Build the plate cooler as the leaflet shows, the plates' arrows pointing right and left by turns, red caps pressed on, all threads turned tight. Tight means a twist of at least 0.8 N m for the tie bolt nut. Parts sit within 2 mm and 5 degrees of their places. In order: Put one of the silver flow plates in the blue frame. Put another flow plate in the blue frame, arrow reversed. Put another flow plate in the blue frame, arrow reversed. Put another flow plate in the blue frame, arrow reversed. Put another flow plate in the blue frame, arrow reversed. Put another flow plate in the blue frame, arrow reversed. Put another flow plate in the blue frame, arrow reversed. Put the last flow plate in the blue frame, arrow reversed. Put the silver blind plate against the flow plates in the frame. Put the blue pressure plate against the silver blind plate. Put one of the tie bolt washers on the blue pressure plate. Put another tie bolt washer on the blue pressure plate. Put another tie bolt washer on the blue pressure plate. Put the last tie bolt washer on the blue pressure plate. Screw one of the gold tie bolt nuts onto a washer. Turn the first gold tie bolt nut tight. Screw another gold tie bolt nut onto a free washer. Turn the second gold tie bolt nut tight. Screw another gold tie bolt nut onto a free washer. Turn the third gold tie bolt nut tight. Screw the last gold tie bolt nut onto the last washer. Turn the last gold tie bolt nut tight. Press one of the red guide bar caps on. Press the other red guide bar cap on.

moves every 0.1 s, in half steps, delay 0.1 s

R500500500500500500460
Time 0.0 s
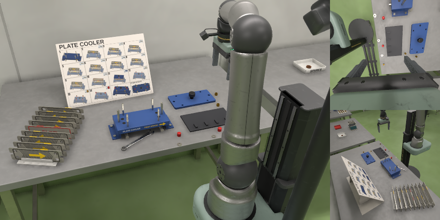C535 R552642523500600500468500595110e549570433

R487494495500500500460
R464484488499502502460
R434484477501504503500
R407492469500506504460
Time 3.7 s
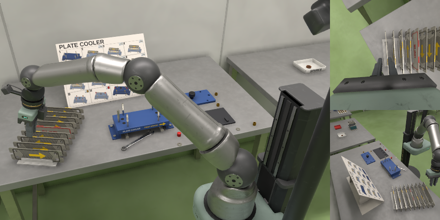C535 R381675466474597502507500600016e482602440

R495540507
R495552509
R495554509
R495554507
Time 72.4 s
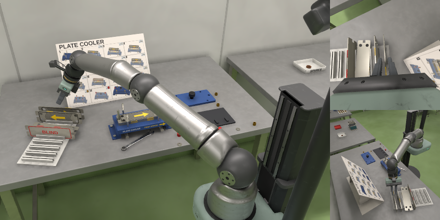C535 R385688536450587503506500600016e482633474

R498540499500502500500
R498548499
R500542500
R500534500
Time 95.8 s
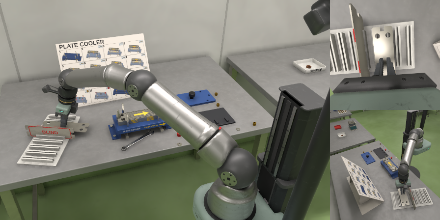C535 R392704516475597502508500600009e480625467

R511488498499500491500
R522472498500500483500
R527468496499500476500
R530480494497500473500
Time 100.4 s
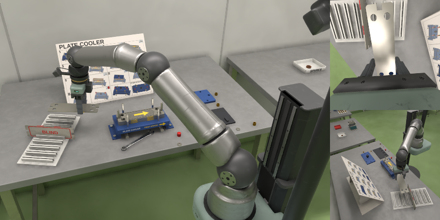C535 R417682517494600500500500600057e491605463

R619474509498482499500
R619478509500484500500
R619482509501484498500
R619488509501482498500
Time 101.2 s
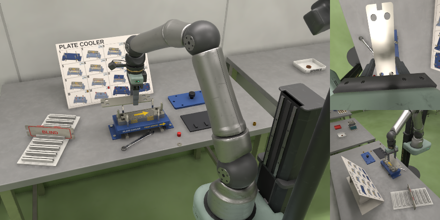C535 R470675521494600498474500596057e524581455

R548532503
R516532502501498498500
R502520501
hold
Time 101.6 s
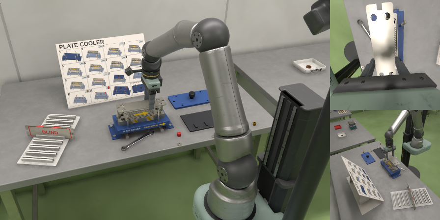C535 R482681522494600498468500595057e528579455

hold
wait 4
R500502500
R500506500497500501500
R500510500496500500500
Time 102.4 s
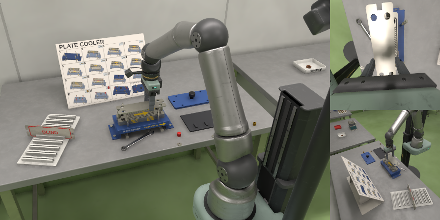C535 R482682522495600498468500595057e528580456

R502510501496500499500
R500510500
R500512500
R500510500
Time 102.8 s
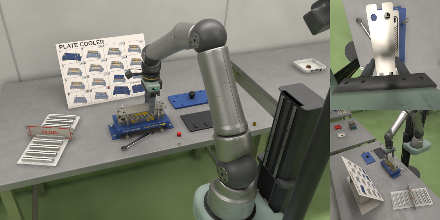C535 R482684522495600496468502595057e527581458

R500500500
hold
hold
hold
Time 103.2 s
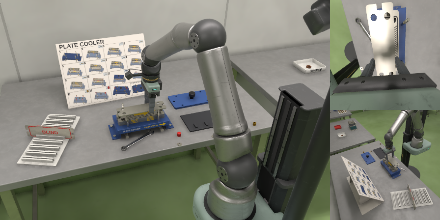C535 R482685522495600496468502595057e527581458

hold
hold
R500500500500500500515
hold
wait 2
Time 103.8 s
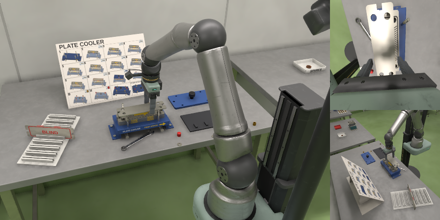C535 R482685522495600496468502595072e527581458

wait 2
R501476498501498498460
R502454494506494496460
R505460487518478486460
R507478481531460475484
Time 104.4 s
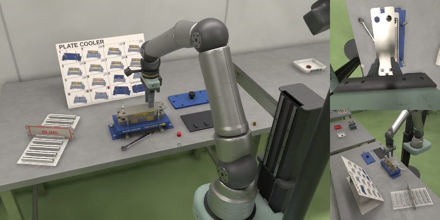C535 R483678521498600500464500593021e528579455

R506490474535448471500
R506492472532442467500
R504496472527438463500
R503498469523434462500
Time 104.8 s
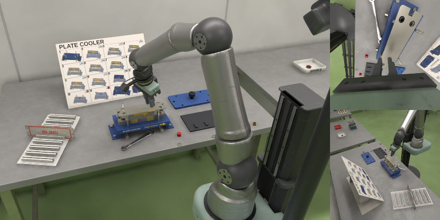C535 R484676515516595527429492570016e527575443

R504500467516432457500
R504502467512432451500
R501504468508434445500
R503504469507438443500
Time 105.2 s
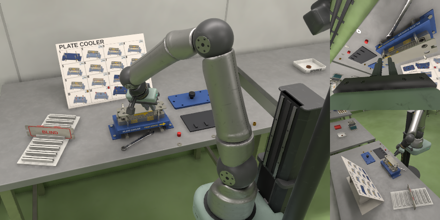C535 R485676508527583549404516524016e527573436

R504506474506446440500
R500504477508450439500
R499504480511454438500
R499504485515460437500
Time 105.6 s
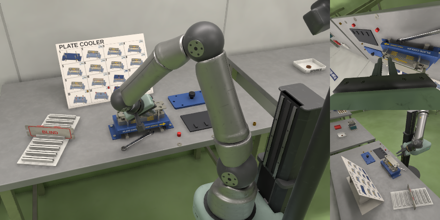C535 R485677502537564567420559488016e521575434

R495506490518462441500e444526511
R493506491522464442500
R493506495525466445500
R487508499526468448500
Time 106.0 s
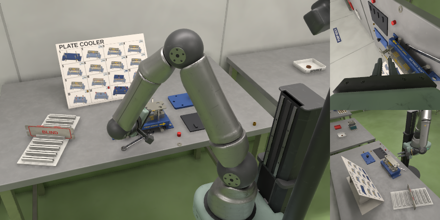C535 R484678500538535586460590482016e509580436

R486512509528468455500
R483516517528470459500
R482518525522478472500
R484520530513488483500
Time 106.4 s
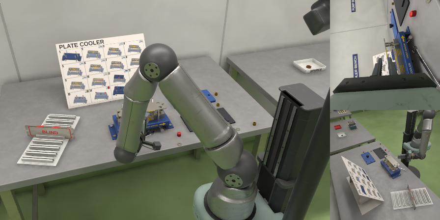C535 R480681503523505597495600496016e493590437

R492512521505494493500
R497504507501498498500
hold
hold
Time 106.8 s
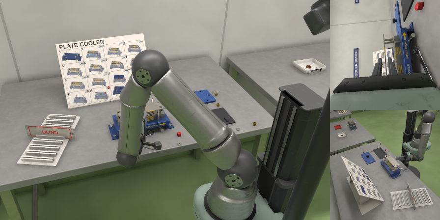C535 R479683506520500598500600500016e488596439

hold
R493500519
R488500536e501506520
R486500542e501506524
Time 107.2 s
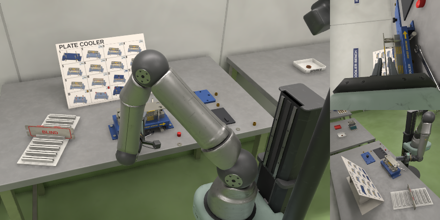C535 R478683509520500598500600500016e488596440

R488500538e502506518
R491500529
R493500519
R496500509
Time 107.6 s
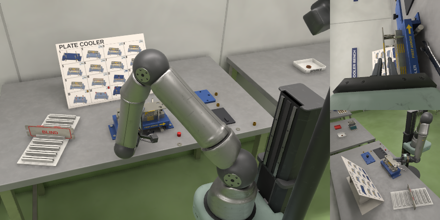C535 R475683516520500598500600500016e488597444

R499500504
hold
hold
R500500500500500500484
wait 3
